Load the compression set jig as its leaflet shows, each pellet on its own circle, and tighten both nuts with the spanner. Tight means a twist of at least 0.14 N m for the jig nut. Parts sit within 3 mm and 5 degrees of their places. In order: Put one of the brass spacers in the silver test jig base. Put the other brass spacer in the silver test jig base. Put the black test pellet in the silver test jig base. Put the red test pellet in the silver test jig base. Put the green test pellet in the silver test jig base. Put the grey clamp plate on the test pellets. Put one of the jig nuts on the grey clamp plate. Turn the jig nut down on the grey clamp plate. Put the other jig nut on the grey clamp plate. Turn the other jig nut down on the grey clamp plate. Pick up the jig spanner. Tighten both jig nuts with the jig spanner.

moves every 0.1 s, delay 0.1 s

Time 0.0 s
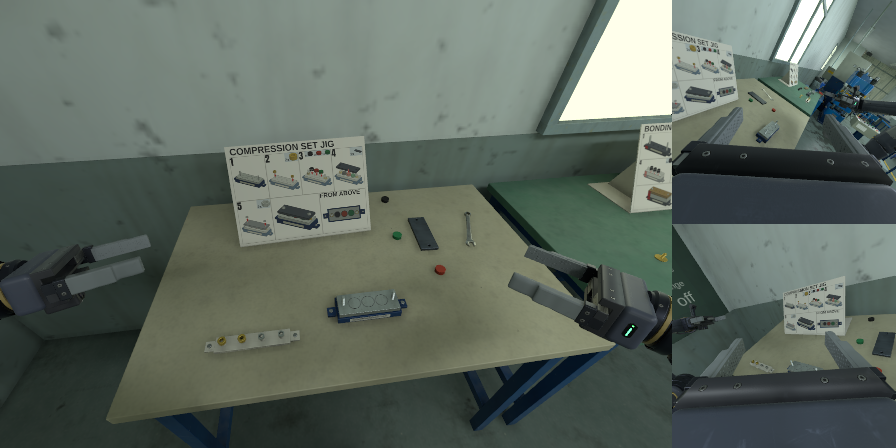C541 R565585319425507566565529571110e565542228 L429582322586507550548460422110e413551229

hold
B500497504
B499488514
B498477527
B498465540
R503500499 L503499499 B499454553
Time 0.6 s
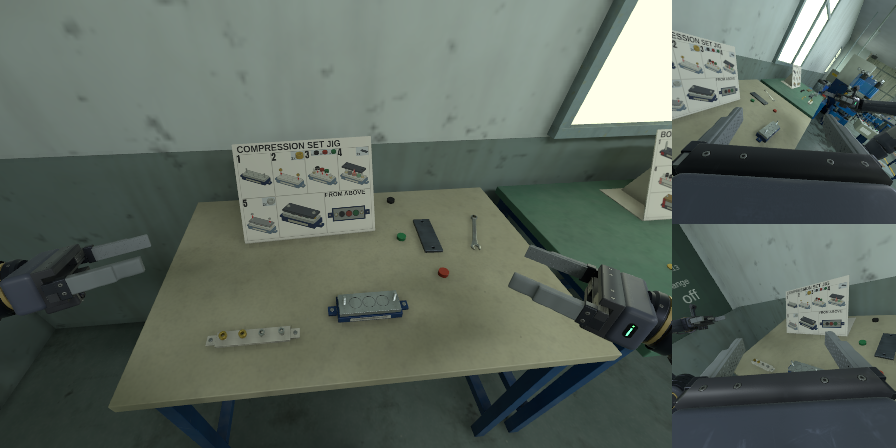C541 R565584318425507566565529571110e564542227 L429583322587507550548460422110e412551230

B499447562
B499441569
B499437574
B499434577
B499434576
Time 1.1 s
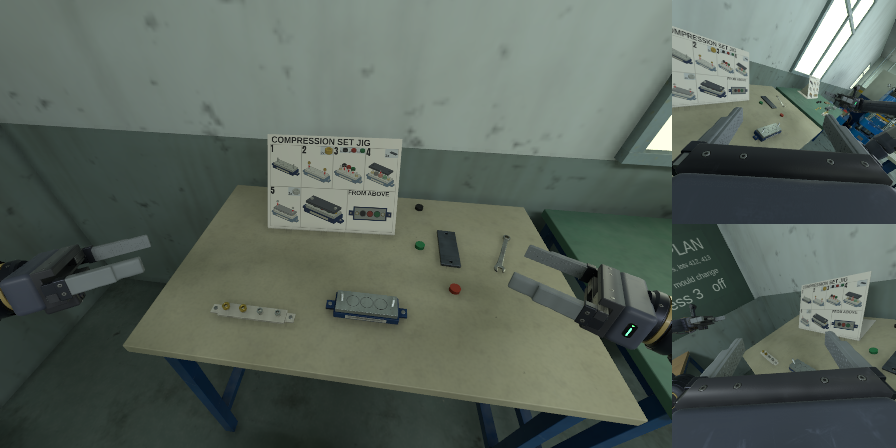C541 R565584319425507566565529571110e561542227 L429583322586507550548460422110e410551232

B499436575
B498442568
B498448561
R500500500 B498459548
B499468538
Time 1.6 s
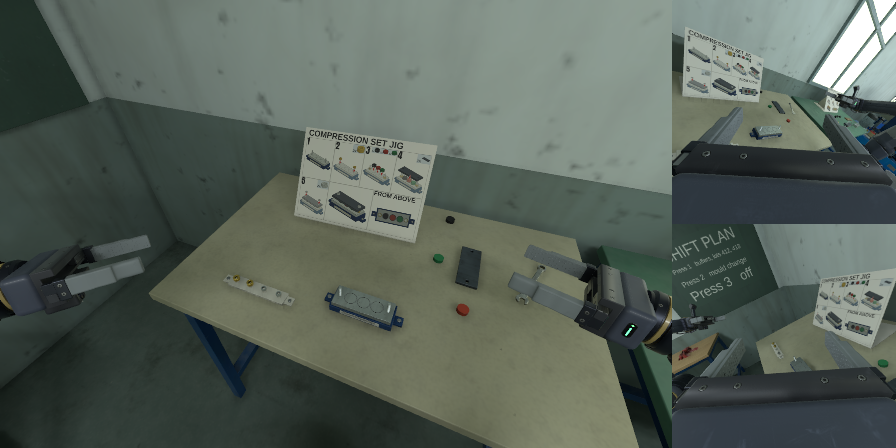C541 R565584319425507566565529571110e562542227 L428582322586507550548460422110e410551231

B499480524
hold
hold
hold
hold
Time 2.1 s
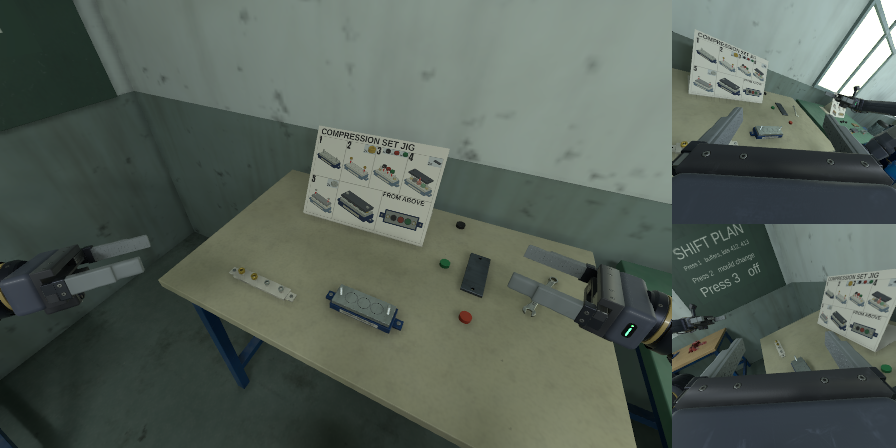C541 R565584319425507566565529571110e565542228 L429583322586507550548460422110e413551229

hold
hold
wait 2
L501500501
L501499504501499501500
L502499509502498503500
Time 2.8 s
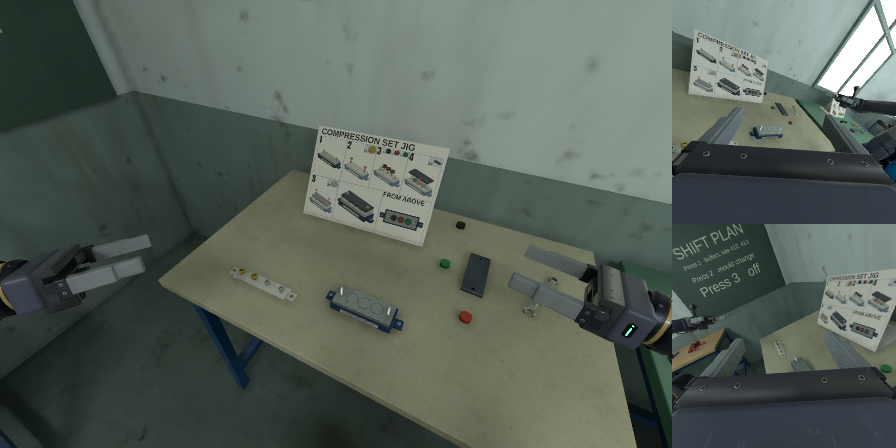C541 R565585319425507566565529571110e565542228 L429583323586507550548460422110e413551229

L503499513502496504500e505496505
L504500518503495506500e507494508
L505500523503494507500e507494510
L505500528504494508500e507494512
L506502532505493509500e508493515
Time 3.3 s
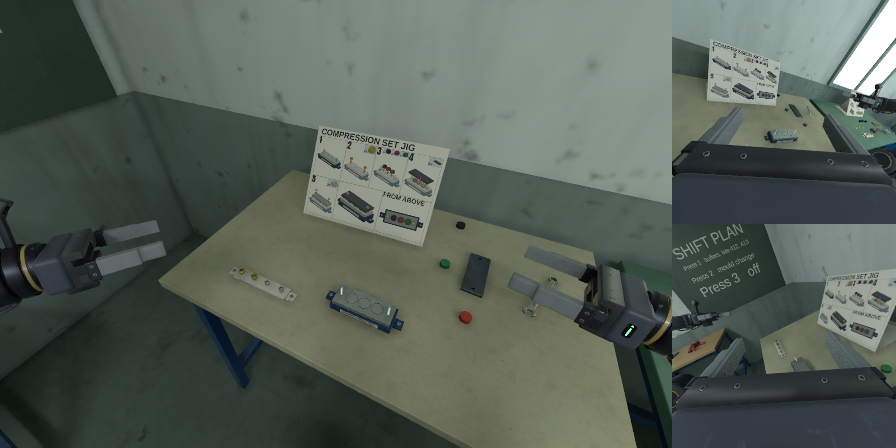C541 R565585319425507566565529571110e565542228 L431582332581513557558469425110e415549232

L506504534505492510500e508493516
L507505538505491510500e508493518
L507507541505491511500e507494521
L507510543504490511500e506495523
L507513544504490511500e505496524
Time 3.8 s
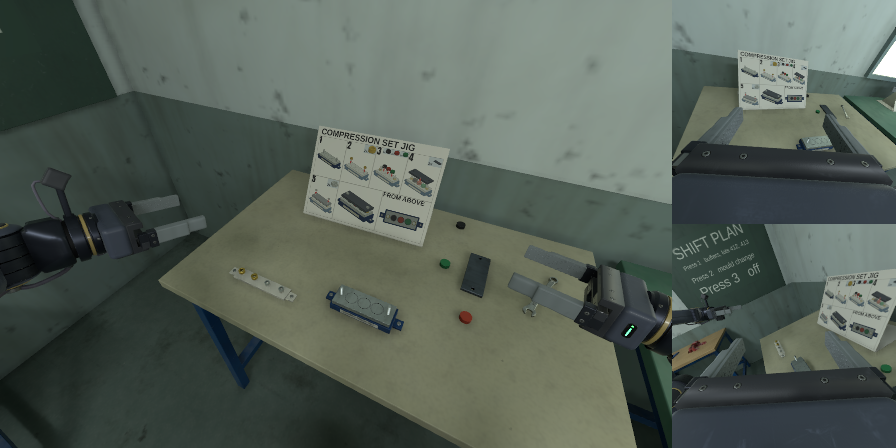C541 R565585319425507566565529571110e565542228 L433585350570521568571486431110e419545242

L507516544504490511500
L506519543503490511500
L506523542501490511500e499502528
L505527540500489510500e496504529
L502531538499489509500e492506530
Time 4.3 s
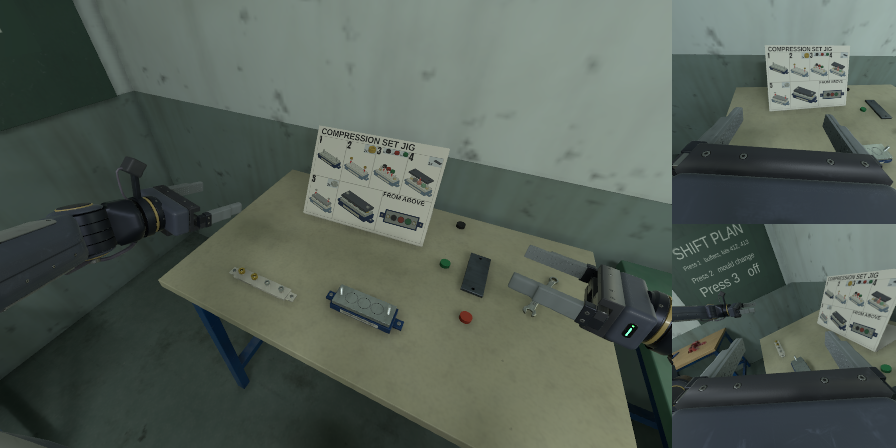C541 R565584318425507566565529571110e564542228 L437595375550530581584506446110e421544256

L503532533498490508500e490508530
L501534529496489508500e487511528
L501535524494489507500e484513526
L499535518493490506500e482515525
L498534512492491505500e481517521
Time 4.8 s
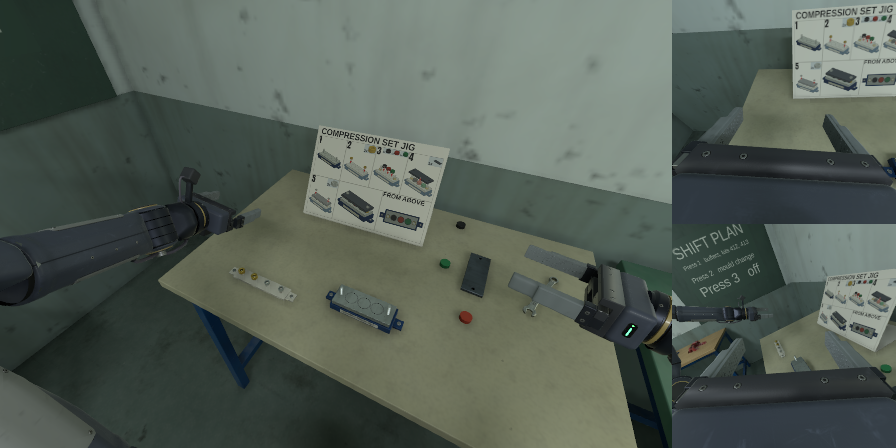C541 R565585318425507566565529571110e564543228 L438614391530542586591515461110e414549272

L498533507491492504500e479519519
L498530503490492503500e477521516
L497528498489493502500e477521513
L497525494489494501500e477522510
L497521491489496500500e477522507
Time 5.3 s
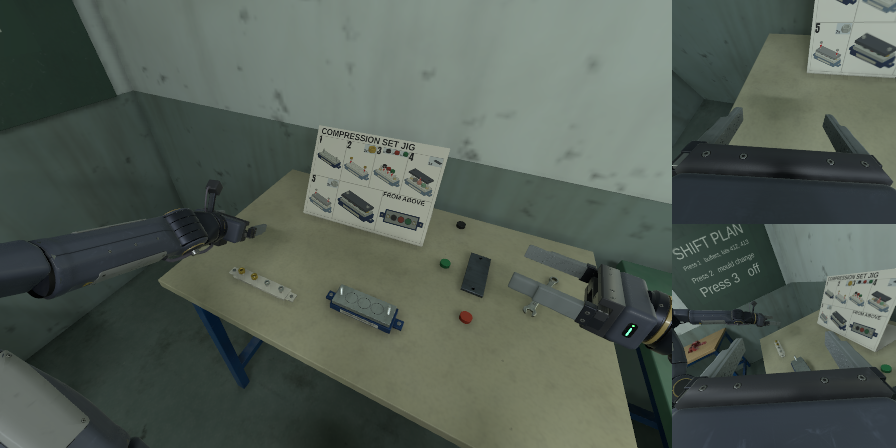C541 R565585318425507566565529571110e564542228 L437630394515558580595514472110e403559281

L497517489489497499500e478522505
L497514487489497499500e478522503
L497510487490498499500e481520501
L497507486491499499500e482519499
L497505486492500498500e484518498
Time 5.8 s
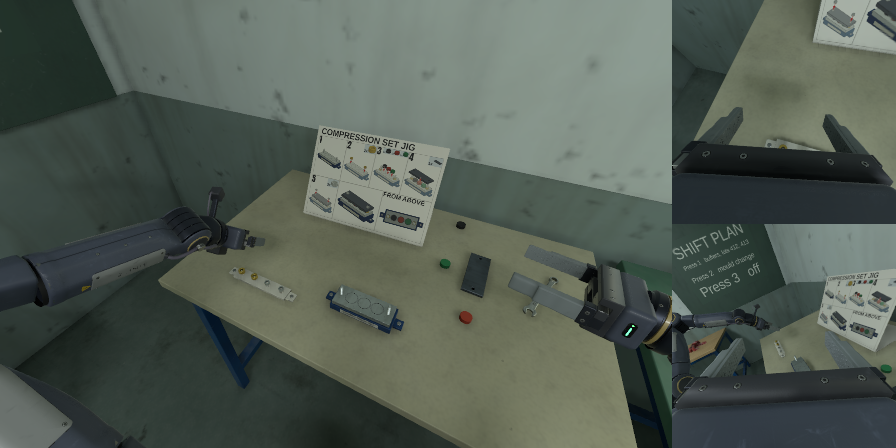C541 R565585318425507566565529571110e565542228 L435638388512573568596508474110e392571283

L497503486493501498500e486516497
L497501488494501498500e488514497
L498500490495500498500e490511498
L498500492496500499500e493509498
L499499494497501499500e495506498
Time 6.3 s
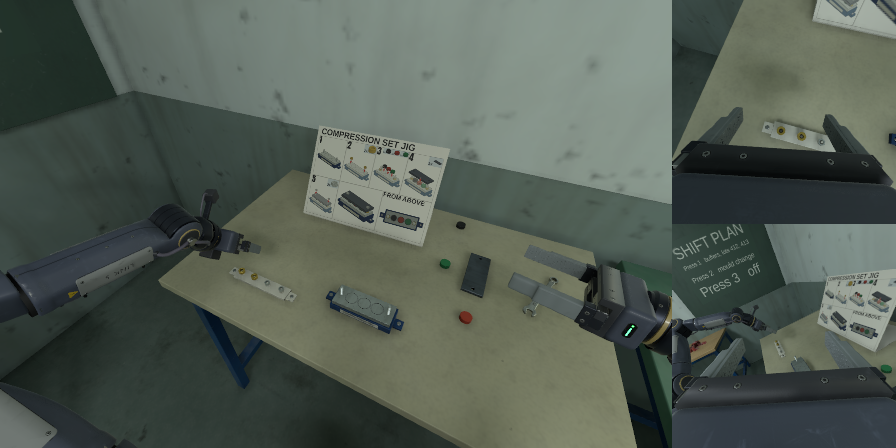C541 R565585318425507566565529571110e565543228 L434640382515579559596501474110e385579282

L500499495e497505499
hold
hold
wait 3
L500498498
hold
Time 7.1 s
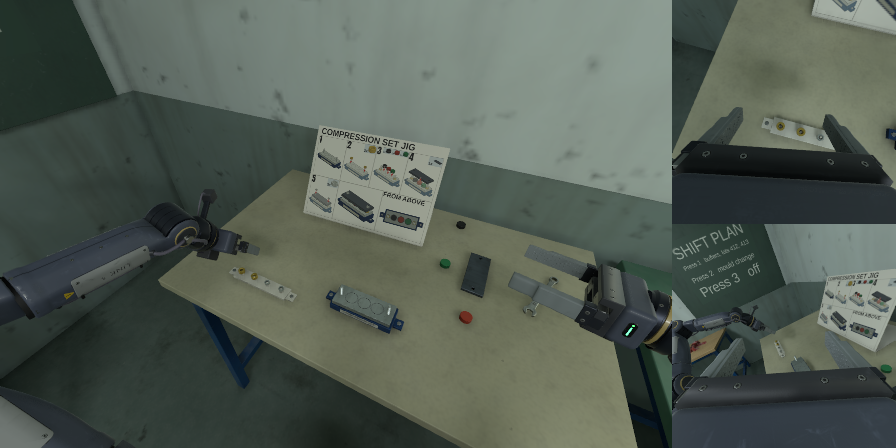C541 R565584318425507566565529571110e565542228 L433640381516581557596500473110e383580281

hold
hold
L500507499500499500460
L500514499500499500460
L500521499500498500460
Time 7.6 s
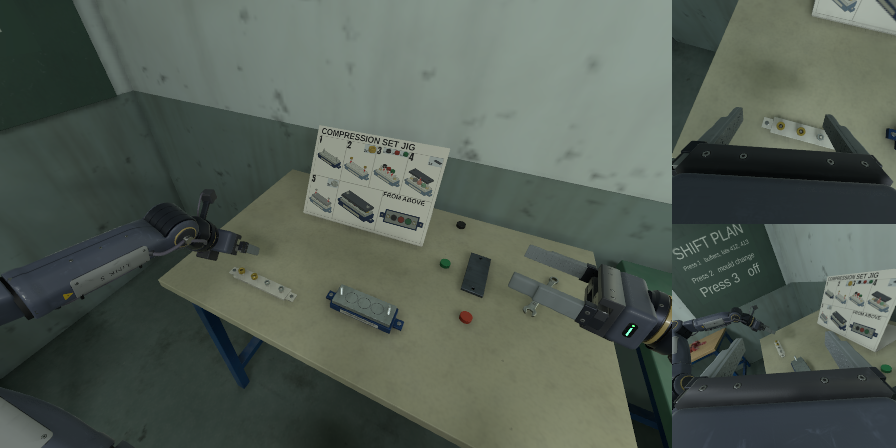C541 R565584318425507566565529571110e565542228 L433641380516580557596500473110e383580281

L499523500
L499518500500498501460
L500512499500499500460
L500505498500499500461
L499502499
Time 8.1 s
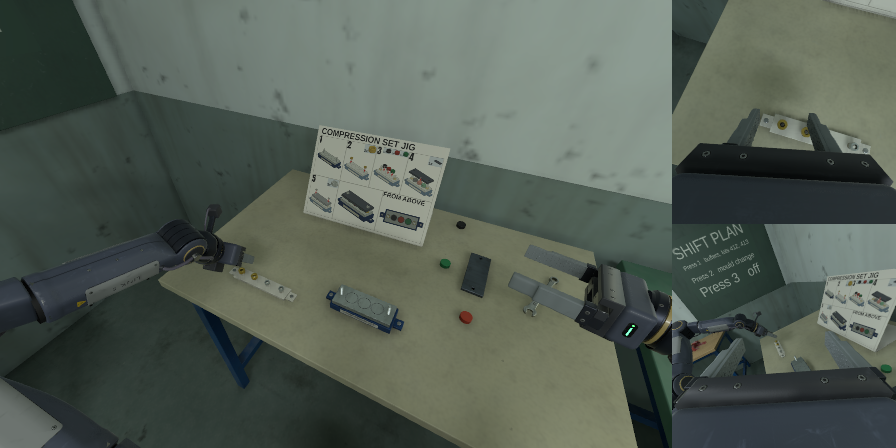C541 R565584318425507566565529571110e565542228 L433650381514581557597500476057e383582284

hold
hold
L500507499
L500514499
L501518499
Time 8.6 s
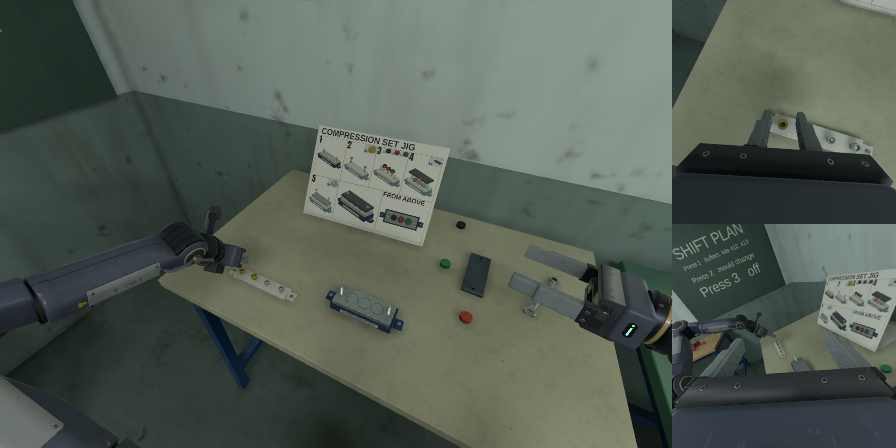C541 R565584318425507566565529571110e564542228 L433652381514581557597500476032e383583284

L501517499e497510506
L501514499
L500510499
L500505498
hold
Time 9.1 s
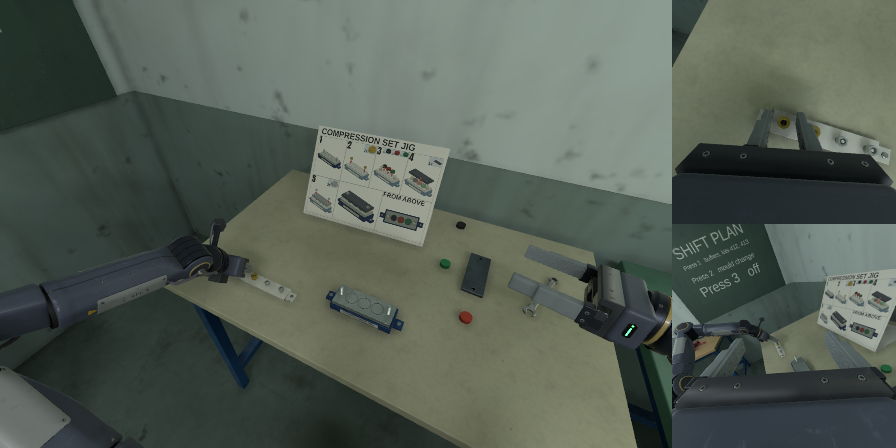C541 R565585318425507566565529571110e565542228 L433661381514581557597500476032e382587287

L500499499
L500499500501499500480
hold
L501499499500500500500
hold
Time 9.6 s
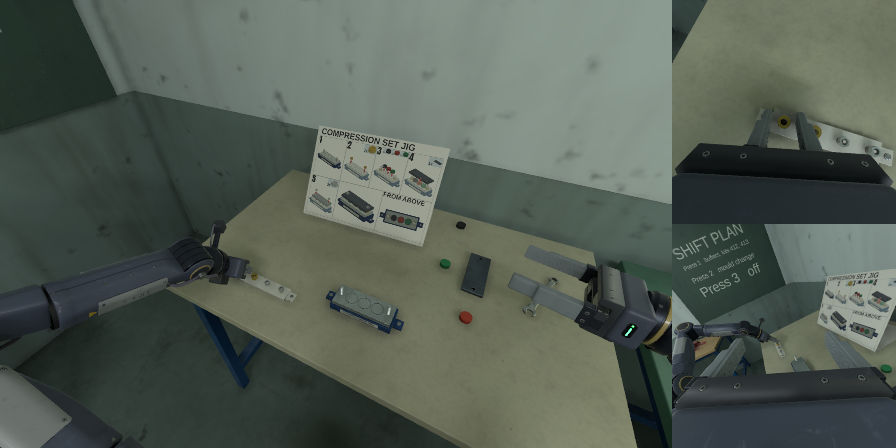C541 R565585318425507566565529571110e565542228 L433661381513580558597500477030e382587287

hold
hold
L500499499500500500495
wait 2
L501487499
L503474498500501500500
L514463494500502500500
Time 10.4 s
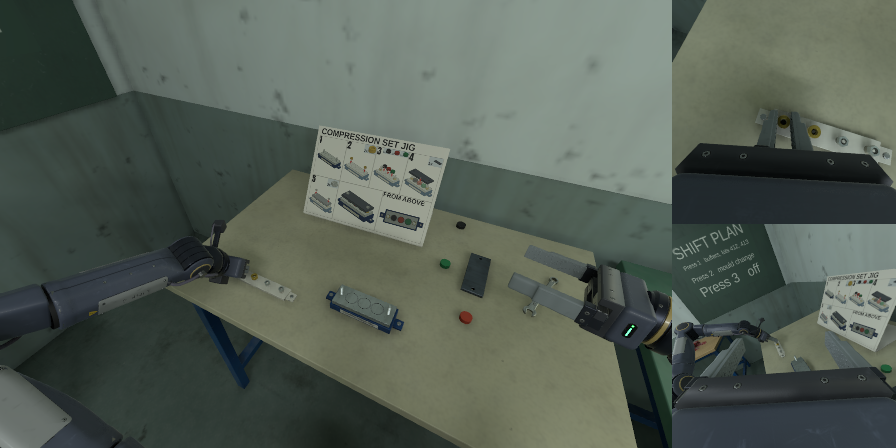C541 R565585318425507566565529571110e565542228 L433660381514581558597500477017e383586287

L527463490500503500500
L541473487500505500500e512485504
L550486485500505500500e514490512
L555494483500505500500e516492517
L555497482500505500500e518493520
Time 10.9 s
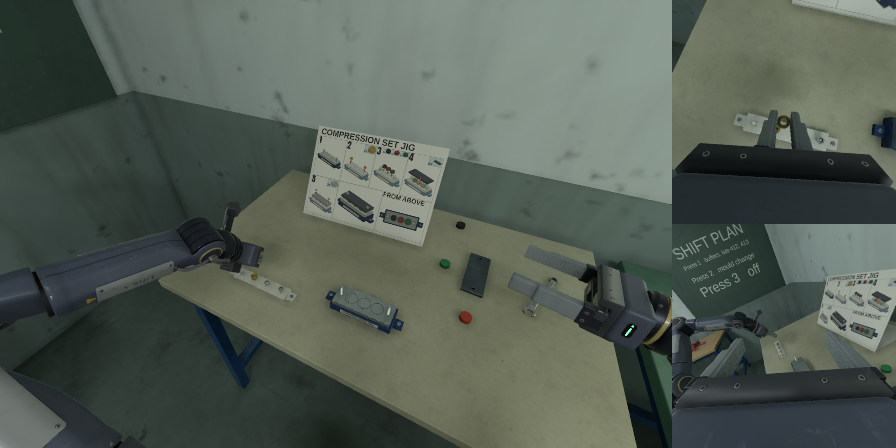C541 R565585318425507566565529571110e565542228 L449645376517581557596500471017e388578287

L554499482500506500500e519495522
L555499482500506500500e522497525
L554499482500505500500e524499526
L553498483500505500500e526500526
L553499483500505500500e529501527
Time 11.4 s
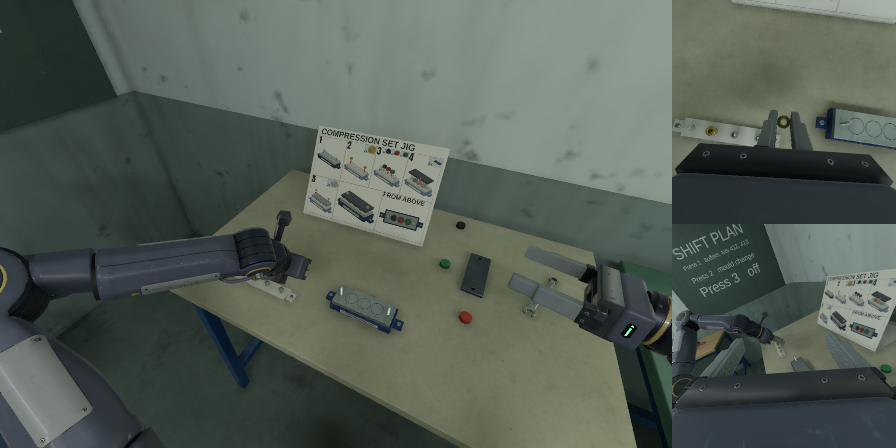C541 R565585318425507566565529571110e564542228 L478645367522581555592500462017e399575299

L550499484500504500500e530502526
L541501486500503499500
L529504490500502499500
L514506494
L504506497500501500500
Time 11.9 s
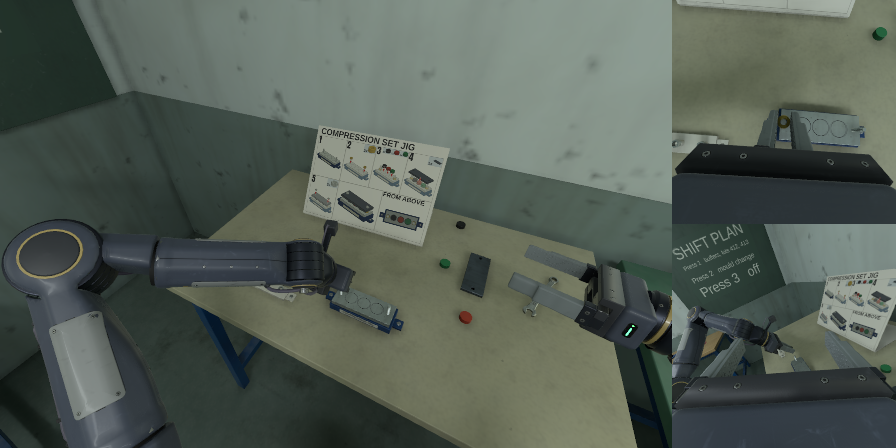C541 R565585318425507566565529571110e564542228 L501645360526581553590500456017e413576311

hold
hold
hold
L500500500
L500503500
L500505499
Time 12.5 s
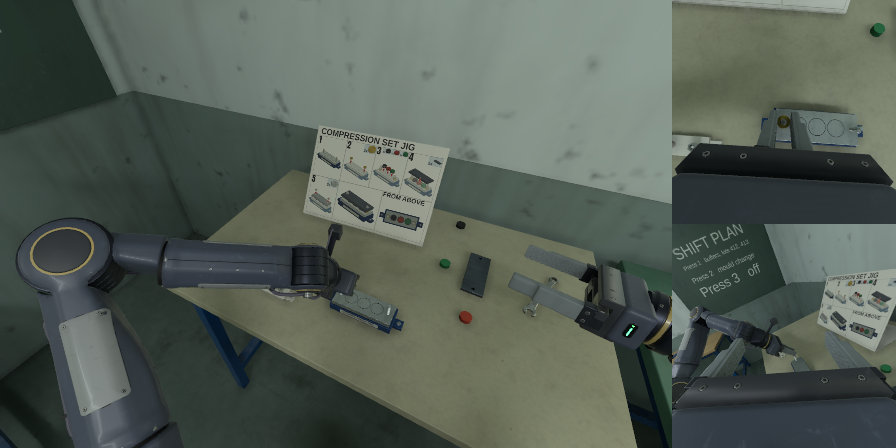C541 R565585318425507566565529571110e564542228 L502647360526581553589500455017e414577312

L500506499
L500505499
L500505499
L499505499
L499505500
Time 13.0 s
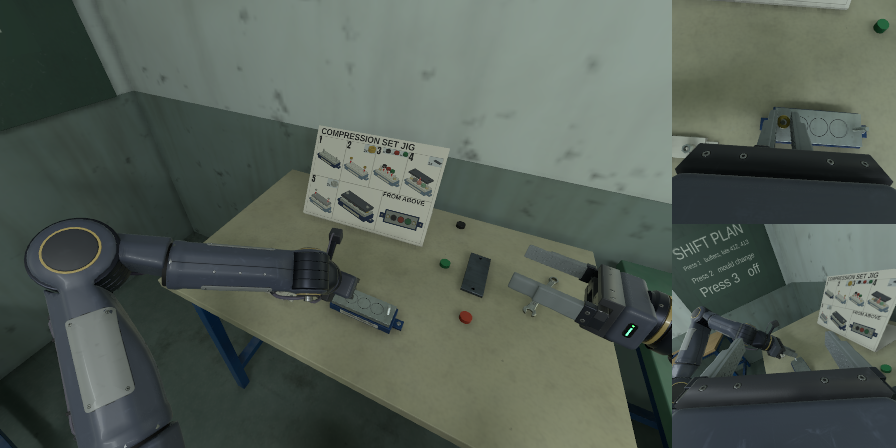C541 R565585318425507566565529571110e564542228 L502650360526581553589500455017e414578313

L500505499
L500505499
L500505499
L499505499
L499505499
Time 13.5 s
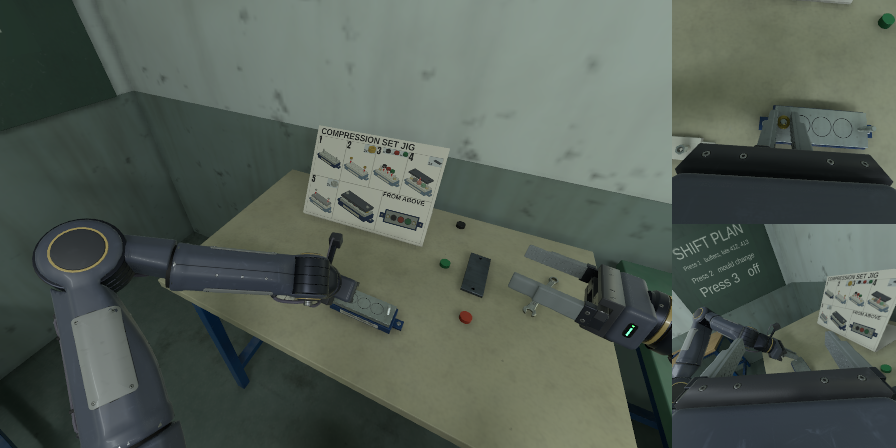C541 R565585318425507566565529571110e564542228 L502653360526581553589500455016e415580315

L500506499
L500506499
L500505499
L499505499
hold
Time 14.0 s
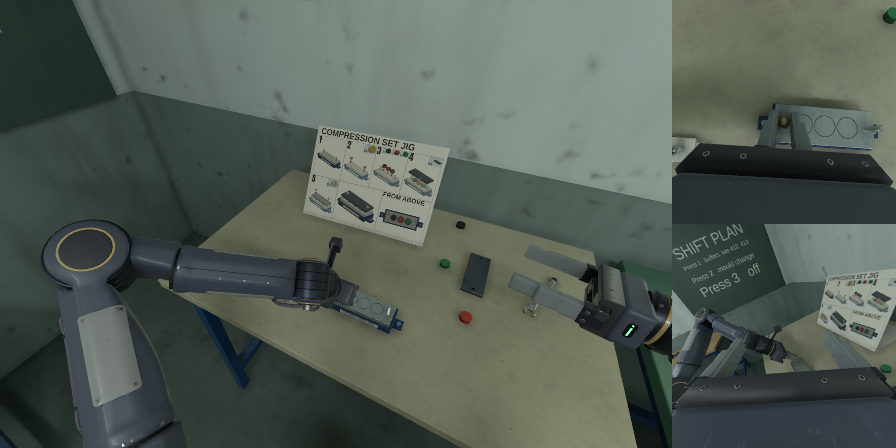C541 R565585318425507566565529571110e564542227 L502657360526581553589500455016e415581316

L500501500
hold
hold
L500499499
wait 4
L500499499500500500512
hold
hold
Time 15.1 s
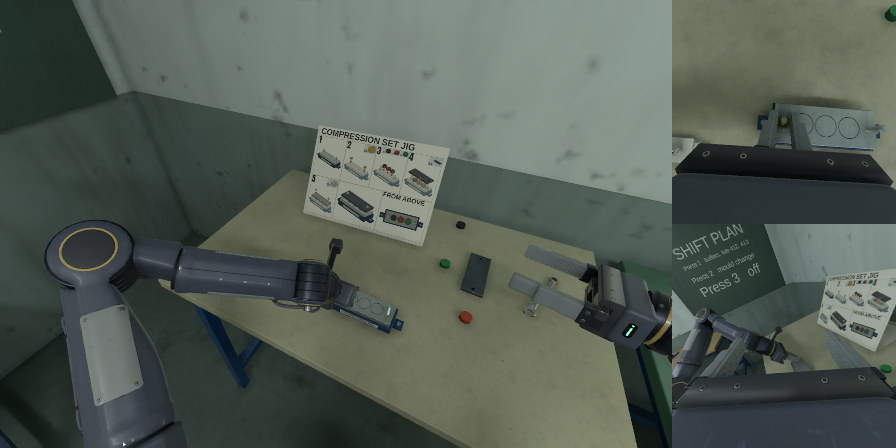C541 R565585318425507566565529571110e564542227 L502657360526581553589500455016e415582316

hold
hold
hold
L499494499
L499484499
L492475502500500500505
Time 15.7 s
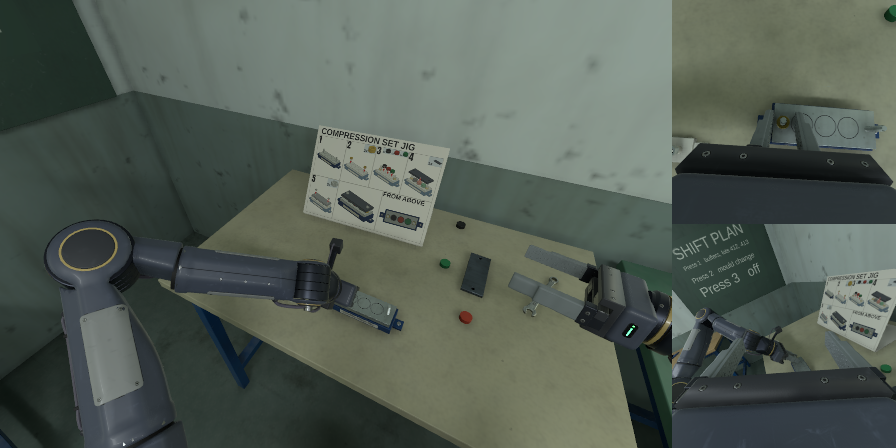C541 R565585318425507566565529571110e564542227 L502657360526581553589500455028e415581316

L480472505
L466476508
L455486511e468494471
L451495513500499500500e467501473
L448499514e469503473
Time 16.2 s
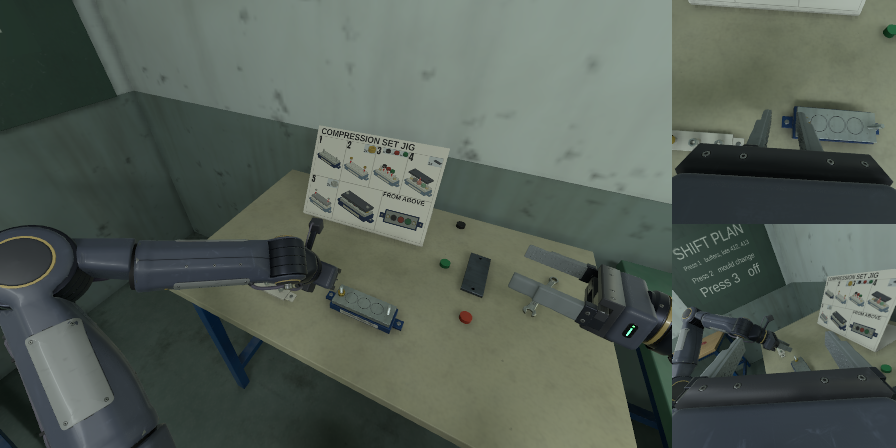C541 R565585318425507566565529571110e564542228 L492645363526581553589500455033e405574304

L450499513e472503473
L450499512e474505474
L449500512e476508475
L449500513e477511477
L451503513e479513481
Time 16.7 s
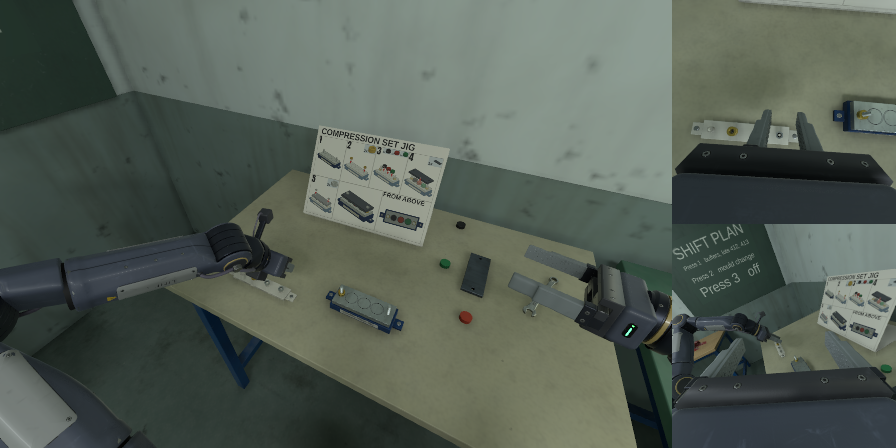C541 R565585318425507566565529571110e564542228 L463645370526581553590500456033e390577290

L456508511e481515486
L468512508501499500500e486514492
L482513504
L493511501
hold
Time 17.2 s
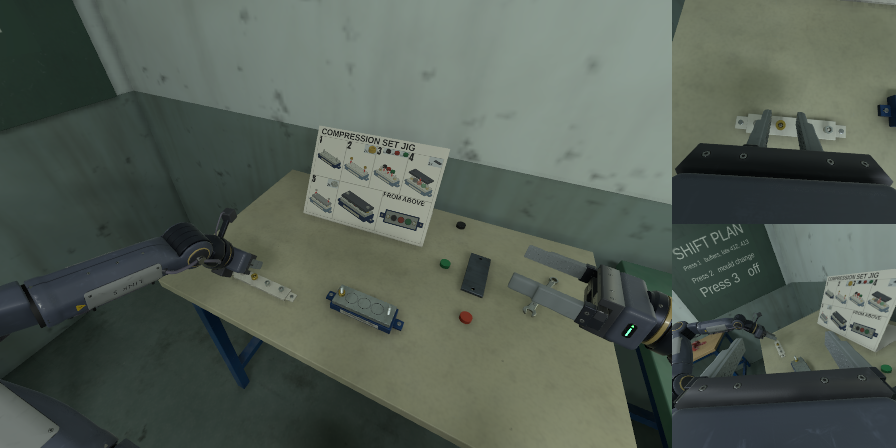C541 R565585318425507566565529571110e565542228 L443650376526580554590500457033e382584284

hold
L500499499
hold
L500503499500501500500
L501510499
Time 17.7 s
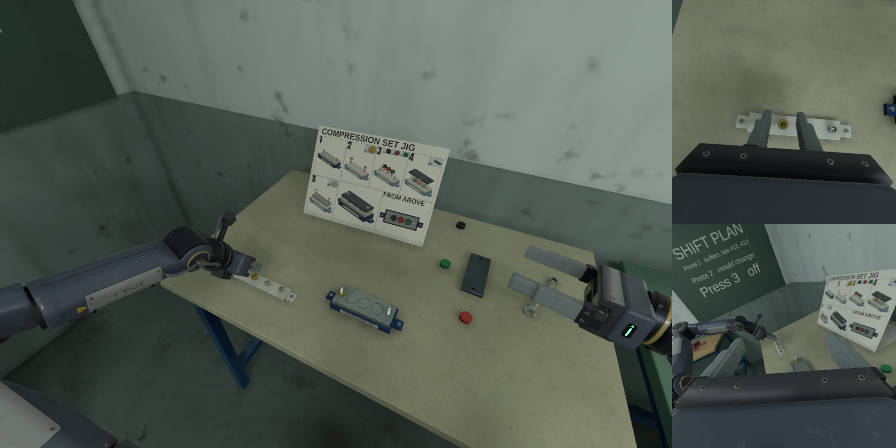C541 R565585318425507566565529571110e565542228 L443652376526580554590500457033e382585284

L501516499500501500500
L501518499500502500500
L500517499
L500512499
L501507499
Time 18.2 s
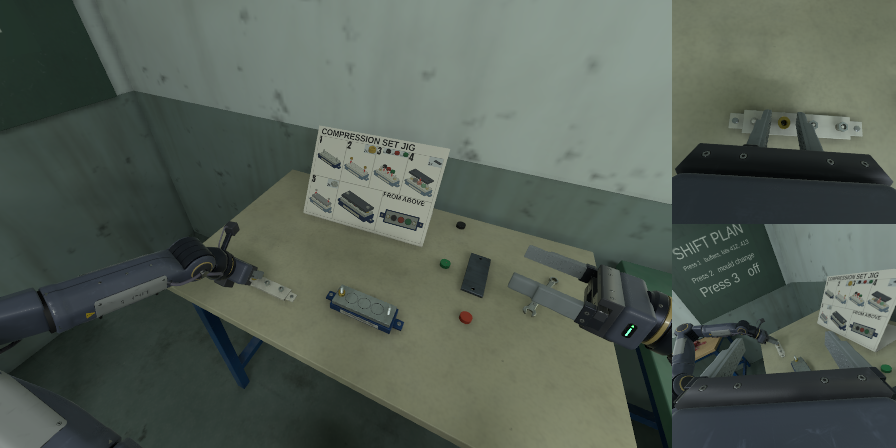C541 R565585318425507566565529571110e565542228 L443660376527581553589500454033e381589286

hold
hold
L500499499500500500479
hold
hold
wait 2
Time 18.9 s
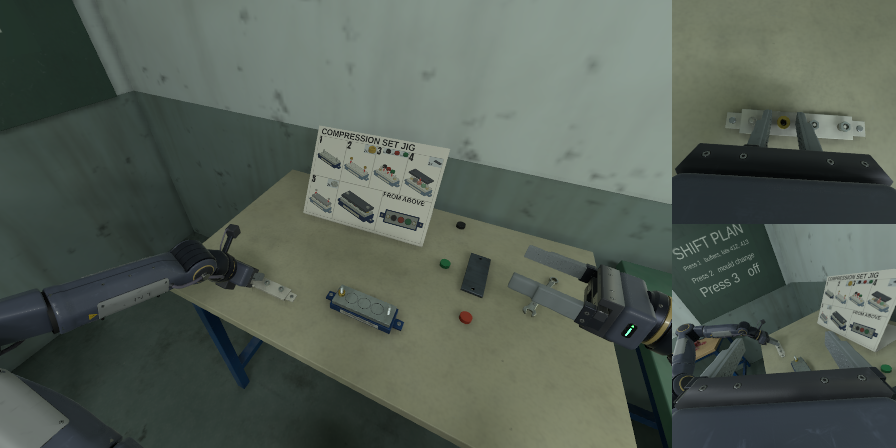C541 R565585318425507566565529571110e565542228 L443661376527581553589500454025e381589287

hold
hold
L500499499500500500494
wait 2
L500488499
L503476498
L513465494500501500500
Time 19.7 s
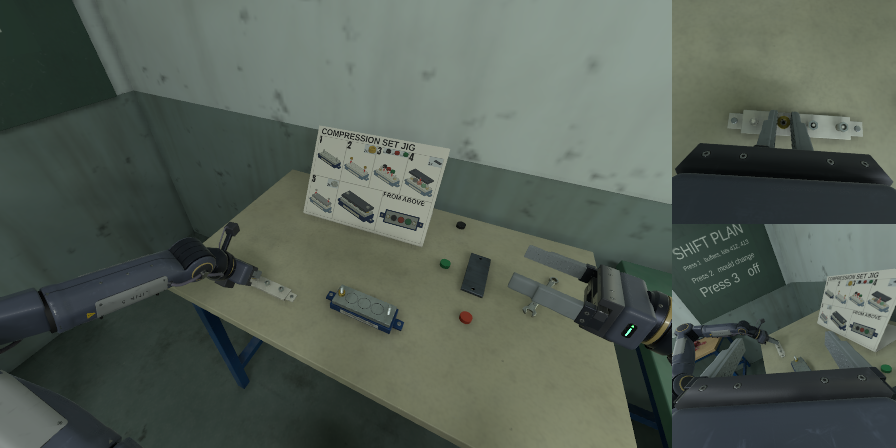C541 R565585318425507566565529571110e565542228 L443658376527581553589500454017e381589286

L525463490500503500500
L538472486500503500500e514483505
L547485483500503500500e517486512
L552493482500504500500e520487517
L553497481500504500500e522488520
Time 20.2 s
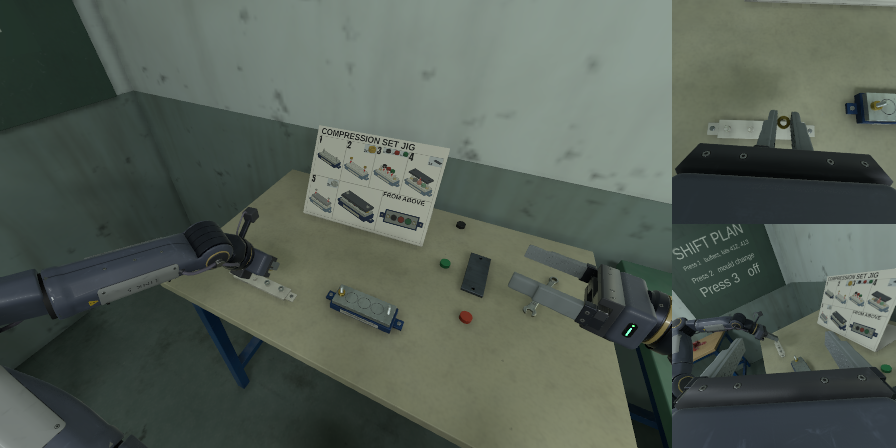C541 R565584318425507566565529571110e565542228 L461645370529581551587500450017e387579287

L553498481500504500500e523491523
L552499481500504500500e524494524
L552499481500503500500e526496526
L553498480500503499500
L551498481500504500500
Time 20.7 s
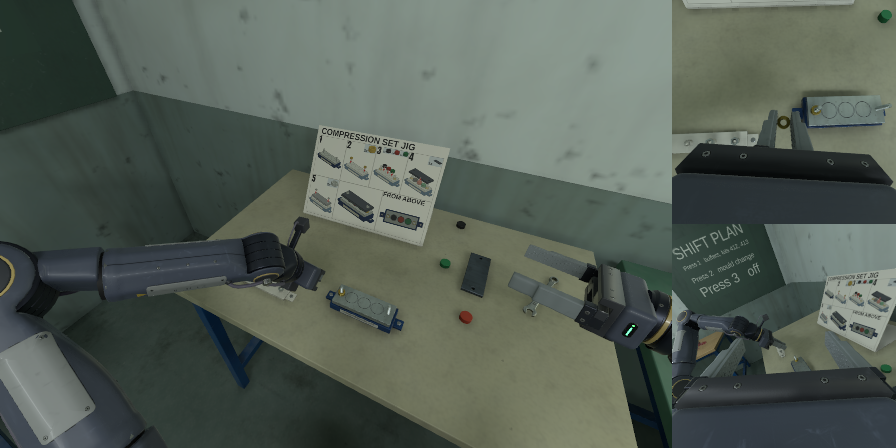C541 R565584318425507566565529571110e564542228 L486644361532581549584500445017e400575299

L552499481500504500500
L552499481500504500500e537502527
L551498481500503500500e539503525
L550498481500503499500e541503522
L547499482500503499500e541504519
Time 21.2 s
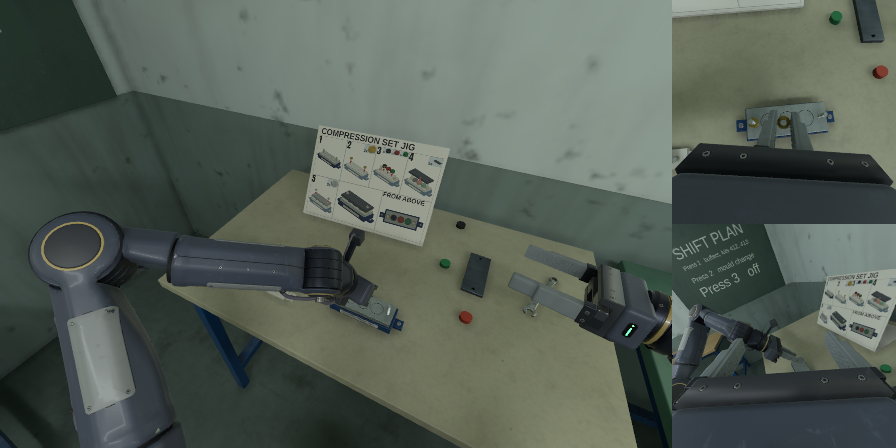C541 R565585318425507566565529571110e564542228 L513644352535581547580500440017e418575313

L538502486e534505515
L525505490500501500500e525504510
L513505494e514504506
L504505497
hold
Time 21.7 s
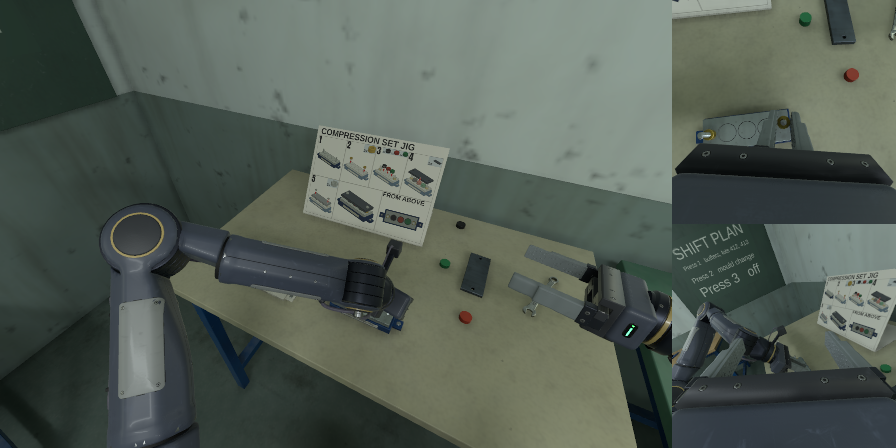C541 R565585318425507566565529571110e564542227 L530646346537581546578500438017e434577320

hold
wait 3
L498500500
hold
hold
L499499499
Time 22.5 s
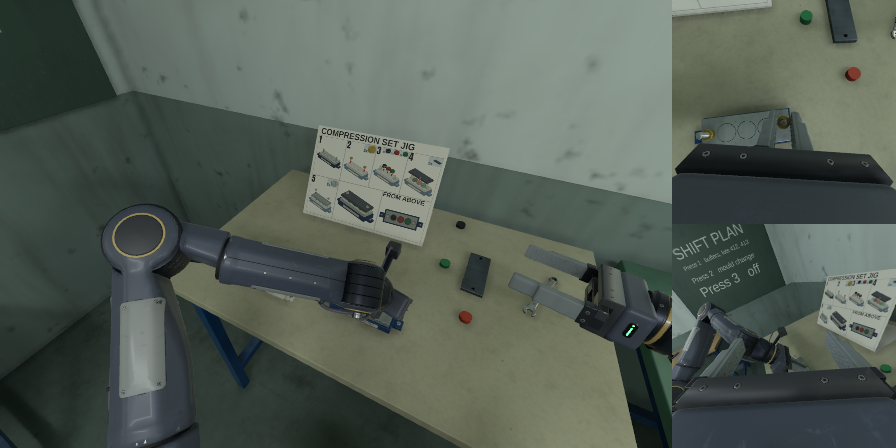C541 R565584318425507566565529571110e564542227 L530647346537581546578500438017e433577320

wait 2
L500501499
L500504499
L500505499
L499505499
L499505499
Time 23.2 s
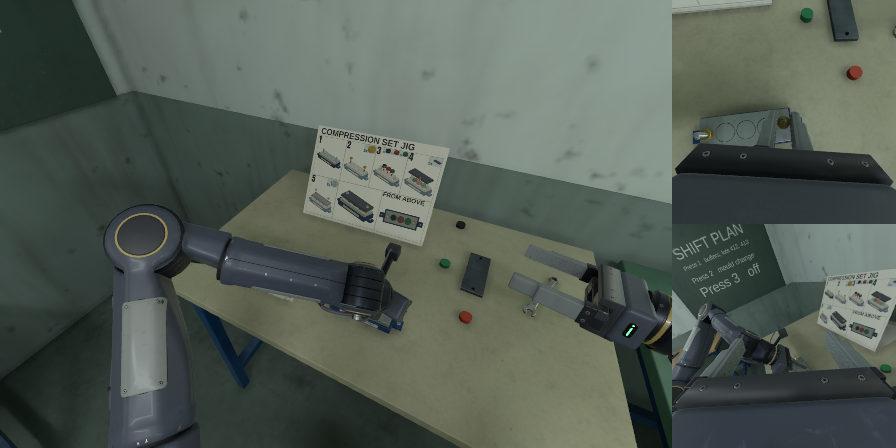C541 R565584318425507566565529571110e564542227 L530648346537581546578500438017e434578321

L499505499
L500505499
L499506499
L499506499
L499505499
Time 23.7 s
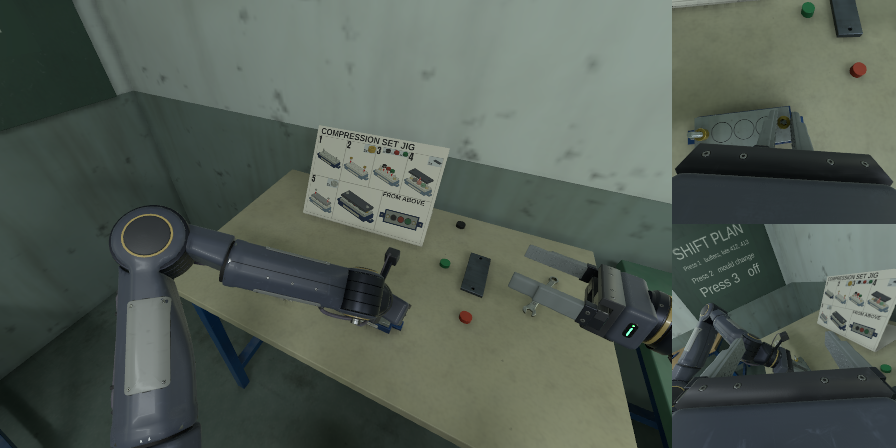C541 R565584318425507566565529571110e564542227 L530652346537581546578500438017e434579322

L499505499
L500505499
L500505499
L499505499
L499505499
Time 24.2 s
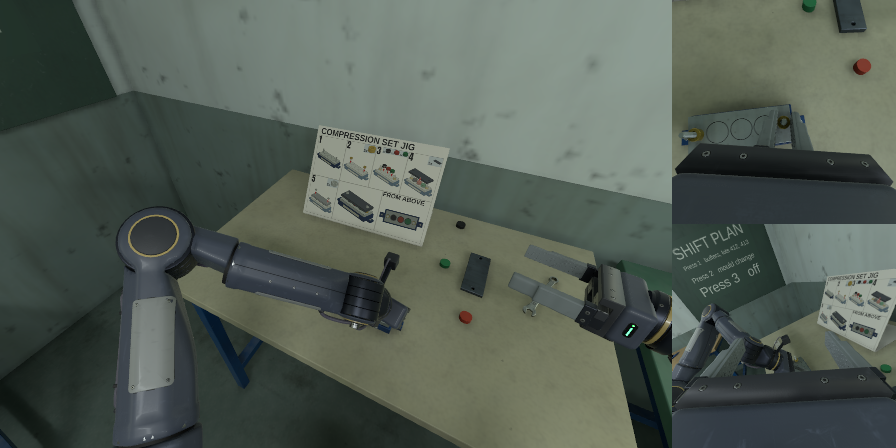C541 R565584318425507566565529571110e564542227 L530655346537581546578500438017e435580323

L499505499
L499504499
L499502499
hold
hold
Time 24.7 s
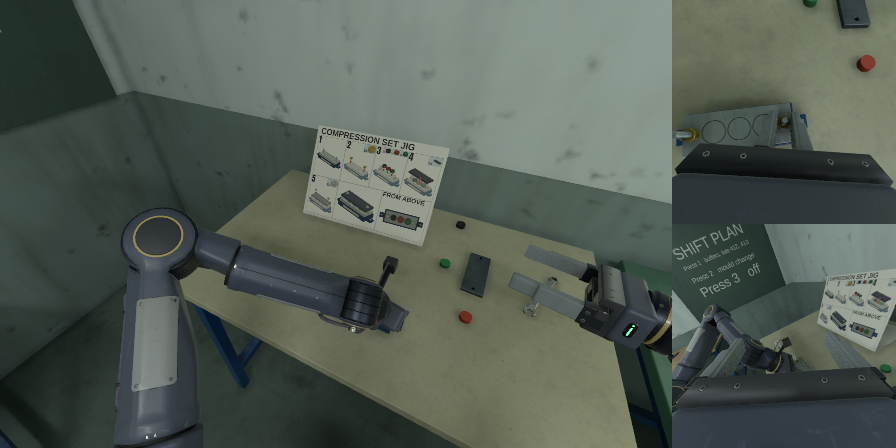C541 R565584318425507566565529571110e564542227 L530657346537581546578500438017e436582323

L499500499500500500511
hold
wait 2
L500500500
hold
L500494499
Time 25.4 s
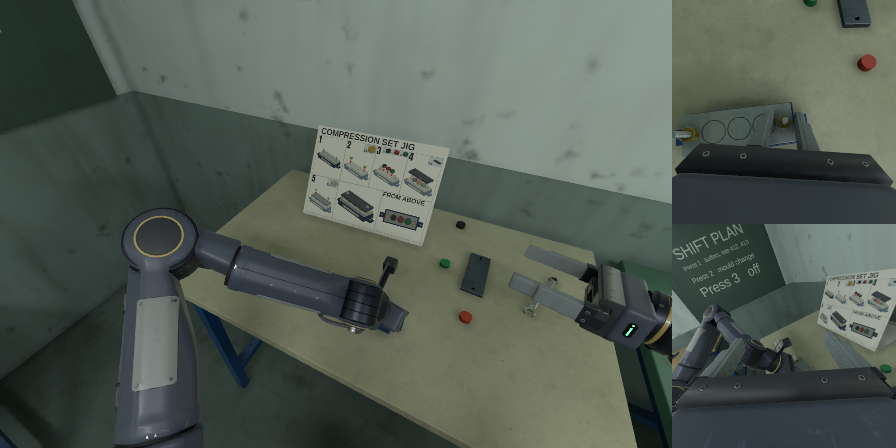C541 R565584318425507566565529571110e564542228 L530657346537581546578500438028e436582324

L499483499
L493472500e489487490
L478468500500498500500e475483483
L461470501500496500500e463481476
L449479501500496501500e456483470
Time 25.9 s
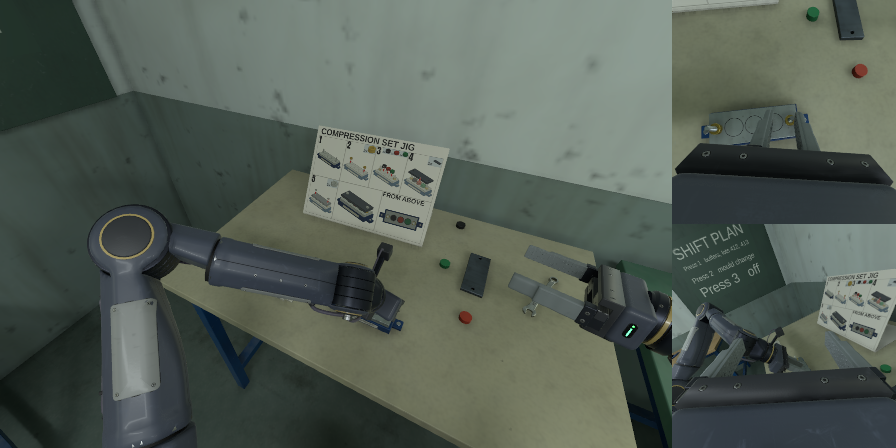C541 R565585318425507566565529571110e564542228 L524646346536581547579500439028e430577319

L443487502499495501500
L441491502499494501500
L442491502499494500500
L442491501499494500500e462490454
L442491502499494501500e466492453
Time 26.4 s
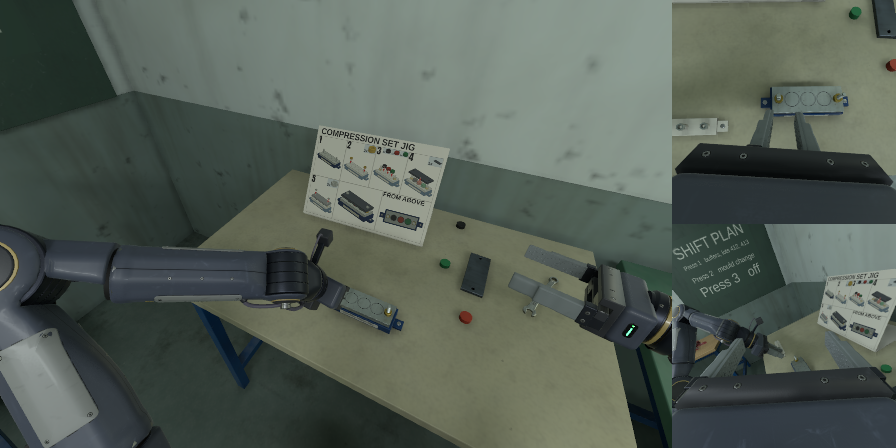C541 R565585318425507566565529571110e564542228 L495640347531582549585500447028e408568299

L441491502499494501500e472493451
L442491502499493501500e476495450
L441491502499493501500e477500452
L442492502499494501500e478506458
L441492502499494501500e477512462
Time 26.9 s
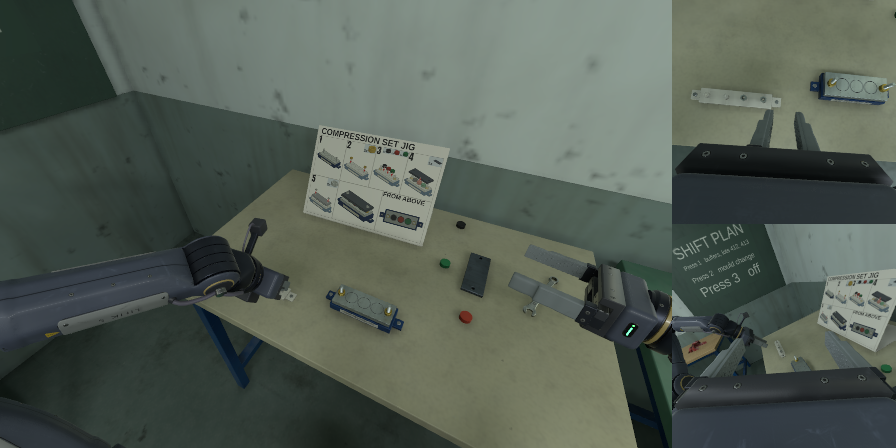C541 R565584319425507566565529571110e564543228 L464635348524583551590500457028e393565273

L442491502499494500500
L446492502499495500500
L454493502500496501500
L467495501500497501500
L480497500
